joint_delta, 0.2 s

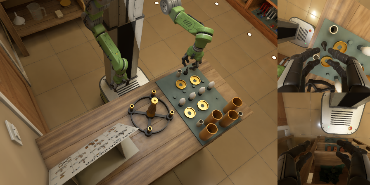R joints -8 -37 1 99 159 76 73, 171 -185 702, 0 0 -100, -8 100 0, 70, tips 18 -43 147, 18 43 147, -18 43 147, -18 -43 147. L joints -4 -47 83 69 131 134 -22, 386 173 978, -1 -1 -100, 91 41 -1, 19, tips 18 18 146, 18 -18 146, -18 -18 147, -18 18 147. Torso joints 825. Base. Camera 833 -576 2029, -36 31 -88, 53 84 8

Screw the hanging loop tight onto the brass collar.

R500500500500500500500501t500500500i500500500m500500500r500500500 L508506469505515466505501t500500500i500500500m500500500r500500500 B500500500
